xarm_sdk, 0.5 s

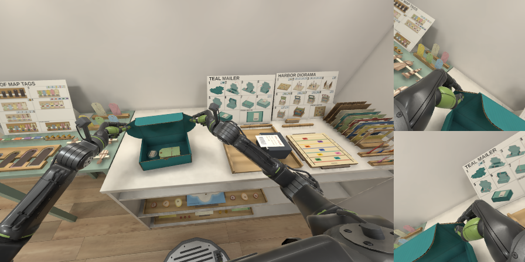R 590 -104 1019, 52 75 -40, 82 -57 0, 0, tips 14 41 123, 17 51 126, 6 45 63, -10 42 56, -22 42 51. L 595 184 1021, 52 -76 -40, -82 -57 0, 0, tips 13 -44 123, 17 -54 125, 7 -45 63, -10 -41 57, -22 -42 51. Base. Camera 103 -18 1405, 71 -16 -69, -22 -98 0
right.set_servo_cartesian([590.0, -103.8, 1019.0, 179.9, -66.3, 55.2])
right.set_gripper_position(0)
right.move_thumb(13.5, 40.8, 123.0)
right.move_index(16.7, 51.1, 125.5)
right.move_middle(6.5, 45.1, 62.5)
right.move_ring(-10.2, 42.4, 56.1)
right.move_little(-21.9, 41.8, 51.1)
left.set_servo_cartesian([594.6, 183.8, 1020.7, 179.9, -66.4, -55.4])
left.set_gripper_position(0)
left.move_thumb(13.5, -44.1, 122.7)
left.move_index(16.8, -54.2, 125.4)
left.move_middle(6.6, -45.1, 62.9)
left.move_ring(-9.9, -41.4, 56.7)
left.move_little(-21.7, -41.6, 51.2)
base.move(0.0, 0.0, 0.0)

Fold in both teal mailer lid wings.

right.set_servo_cartesian([578.4, -85.5, 1019.0, 180.2, -66.7, 33.8])
right.move_thumb(20.8, 76.3, 102.3)
right.move_index(25.6, 11.5, 99.0)
right.move_middle(6.5, 45.1, 62.4)
right.move_ring(-10.5, 42.1, 56.4)
right.move_little(-21.4, 41.3, 51.4)
left.set_servo_cartesian([582.1, 166.7, 1018.5, 179.6, -66.4, -34.2])
left.set_gripper_position(3)
left.move_thumb(21.7, -77.2, 103.0)
left.move_index(24.7, -16.4, 100.4)
left.move_middle(6.6, -45.1, 62.7)
left.move_ring(-10.0, -41.9, 56.3)
left.move_little(-21.0, -40.7, 51.7)
